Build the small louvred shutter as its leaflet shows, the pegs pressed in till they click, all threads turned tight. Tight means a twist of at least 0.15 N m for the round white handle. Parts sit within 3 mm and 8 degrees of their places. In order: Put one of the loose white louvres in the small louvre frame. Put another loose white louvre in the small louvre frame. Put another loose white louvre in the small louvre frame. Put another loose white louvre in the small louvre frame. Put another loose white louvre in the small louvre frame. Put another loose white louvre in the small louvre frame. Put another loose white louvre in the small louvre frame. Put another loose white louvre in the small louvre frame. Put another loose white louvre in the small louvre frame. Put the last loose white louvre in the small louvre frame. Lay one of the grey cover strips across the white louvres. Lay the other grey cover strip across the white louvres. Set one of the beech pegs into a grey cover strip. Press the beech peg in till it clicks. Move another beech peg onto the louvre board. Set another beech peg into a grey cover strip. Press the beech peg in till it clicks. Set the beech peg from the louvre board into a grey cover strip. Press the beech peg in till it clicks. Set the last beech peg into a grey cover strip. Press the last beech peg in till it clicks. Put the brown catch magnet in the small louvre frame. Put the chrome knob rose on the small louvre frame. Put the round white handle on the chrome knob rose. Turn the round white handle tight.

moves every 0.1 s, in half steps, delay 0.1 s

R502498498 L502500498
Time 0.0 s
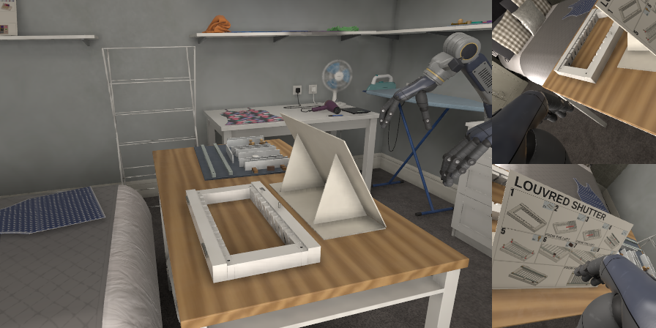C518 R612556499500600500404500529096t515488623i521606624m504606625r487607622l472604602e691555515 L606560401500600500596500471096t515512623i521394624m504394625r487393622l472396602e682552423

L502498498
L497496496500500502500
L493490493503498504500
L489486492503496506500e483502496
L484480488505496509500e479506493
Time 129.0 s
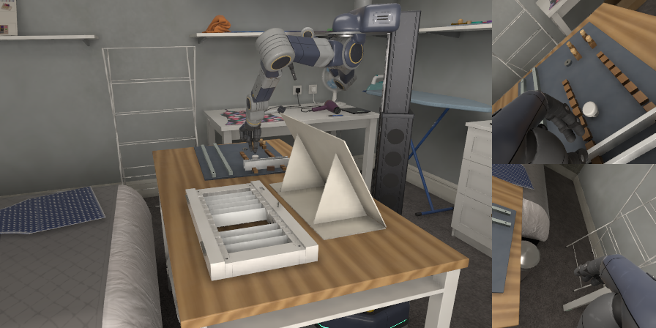C518 R547540723500600500404500529096t515488623i521606624m504606625r487607622l472604602e627544723 L506600602500600500522500403014t515468624i524439625m507439625r490460566l478461559e520503514

hold
L500516500e501526496
L500534500e507554491
L502540500e504552497
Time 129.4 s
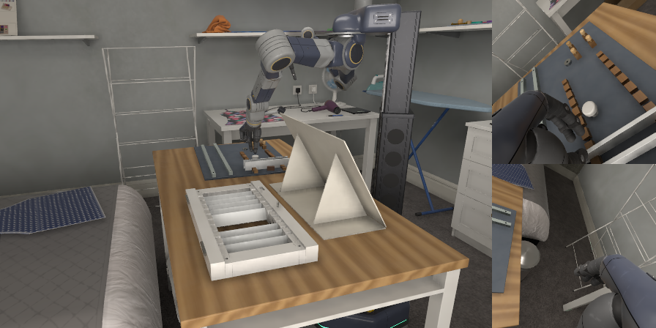C518 R547540723500600500404500529096t515488623i521606624m504606625r487607622l472604602e626544723 L506602602500600500522500403014t515468624i524439625m507439625r490460566l478461559e521506513

L502538500e499534504
L502530500e501530504
L502520500500502500500e506528497
L502510498
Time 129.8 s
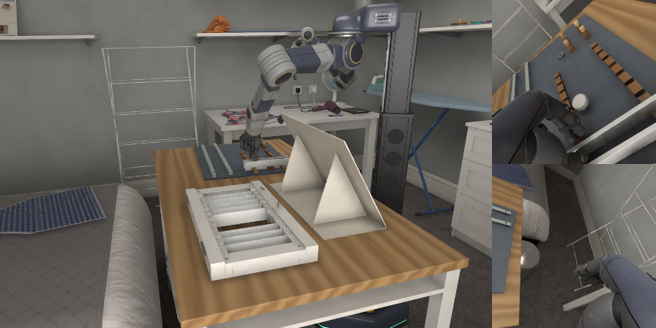C518 R547540723500600500404500529096t515488623i521606624m504606625r487607622l472604602e627544723 L506610602500600500522500403014t515468624i524439625m507439625r490460566l478461559e521515513

L502502498
hold
hold
L502500498500498500500t500496500i500504500m500504500
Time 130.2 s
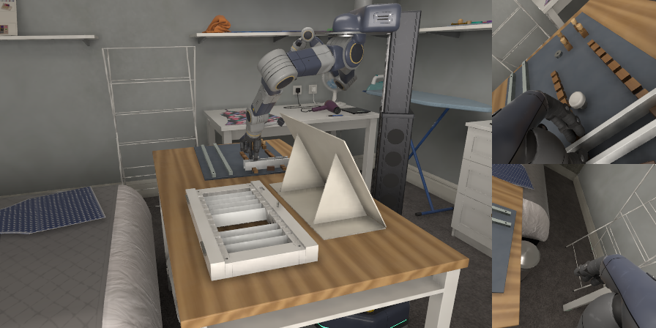C518 R547540723500600500404500529096t515488623i521606624m504606625r487607622l472604602e627544723 L506612602500600500522500402014t515468624i524439625m507439625r490460566l478461559e522517513

Lt500495500
L502498498i500505500m500505500
L501498496t500496500i500505500m500505500
Lt500496500i500505500m500505500
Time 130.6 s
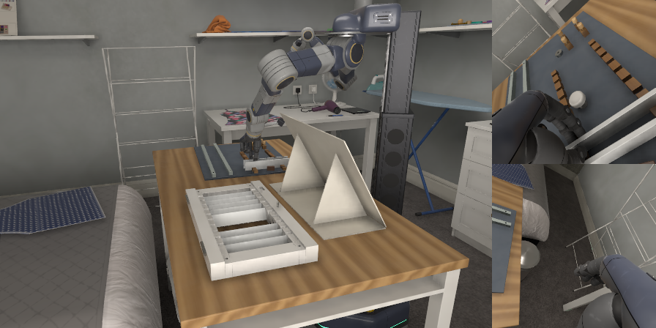C518 R547540723500600500404500529096t515488623i521606624m504606625r487607622l472604602e627544723 L506612602500600500522500403005t515464624i524443625m507443625r490460566l478461559e522517512

Lt500499500i500503500m499500500
Lt500495498i499502499m499502499r500500499
Lt501491497i499504498m499504498r500500497l501500498
Lt501488495i499505497m500505497
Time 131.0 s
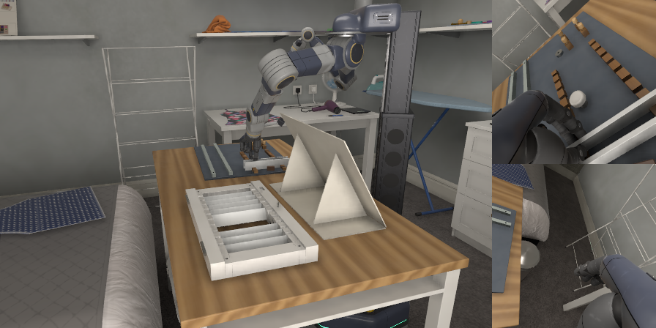C518 R547540723500600500404500529096t515488623i521606624m504606625r487607622l472604602e627544723 L506611601500600500522500403003t515463624i524445626m506445625r490460566l478461559e522517512

L502494500t501489496i499505498r500500497l501499497
L502466500t501489496i498506498m500506497r500500497
L499434496t501489497l501500498
L481418482496500499500r500500497l500500498
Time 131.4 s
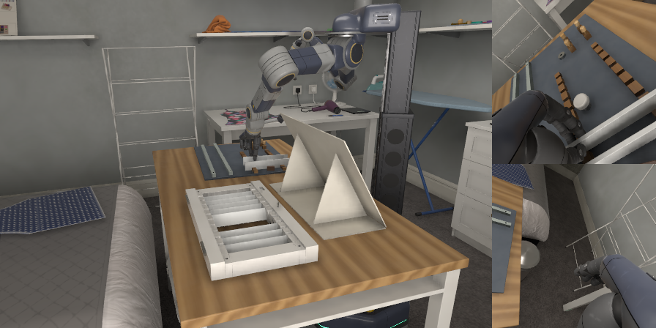C518 R546540723500600500404500529096t515488623i521606624m504606625r487607622l472604602e627544723 L505606601500600500523500403001t515462624i524445625m507445625r490460562l479460556e522515511

L457418466493500497500
L428448446492500497500m499505498r500499497l500500498
L405482427487498496500
L401500413485498494500r500499498l500499498e503518495
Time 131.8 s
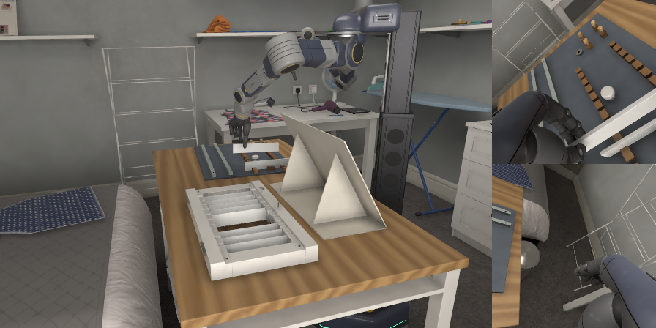C518 R547540723500600500404500529096t515488623i521606624m504606625r487607622l472604602e627544723 L493593592501600494523494403001t515462624i523445626m506445625r490459559l479460553e526506506

L408502406485498494500e498512502
L426500395483500494500e505506495
L451500384483500494500r500499499l500499499e511496490
L472500373483498496500e516490484
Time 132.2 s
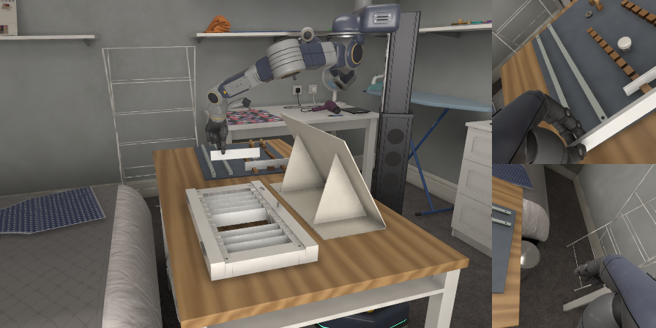C518 R546541723500600500404500529096t515488623i521606624m504606625r487607622l472604602e626544723 L474593570506598482523481405001t515462624i523445626m506445625r490459557l478459552e527509505

L487500368483498496500e527492478
L501500368483498494500e529494476
L511500369483498494500e531490475
L520500370483498494500e535490475
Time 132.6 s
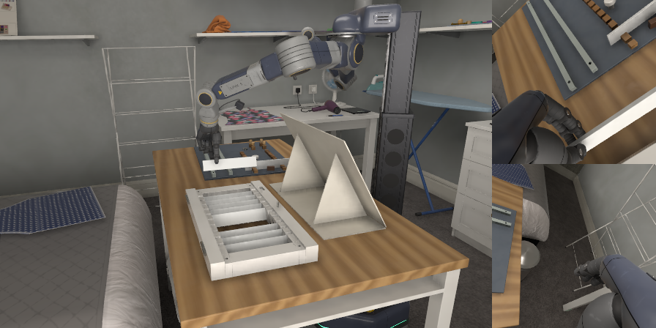C518 R547540723500600500404500529096t515488623i521606624m504606625r487607622l472604602e627544723 L472593540510595471524469408001t515462624i523445626m506445625r490458556l478458551e533508500

L526500371483498496500e533488477
L528500373485500496500e533490479
L528500373485500494500e528496484
L528502373485498494500e524500486
